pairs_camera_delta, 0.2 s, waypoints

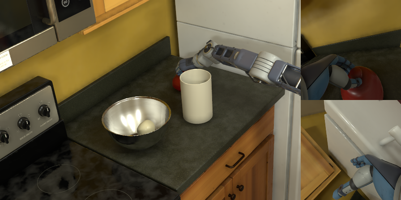R 518 -480 1833, -97 -15 17, 23 -62 75, 81, tips 13 -10 103, 18 89 104, 3 90 105, -11 90 102. L 155 -129 2198, 1 41 91, 100 4 -3, 30, tips 13 -17 104, 18 -61 105, 4 -58 105, -10 -59 102. Camera 1163, -10 -84 -53

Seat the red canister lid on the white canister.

R: position x=+0 y=+0 z=+0 | L: position x=+1 y=+0 z=+0 rotation rx=-0.1 ry=+0.2 rz=+0.3 grip=-11 thumb thumb_x=+1 thumb_y=-12 thumb_z=-2 index index_x=+0 index_y=+6 index_z=-1 middle middle_x=+0 middle_y=+6 middle_z=+0 ring ring_x=+0 ring_y=+6 ring_z=+0
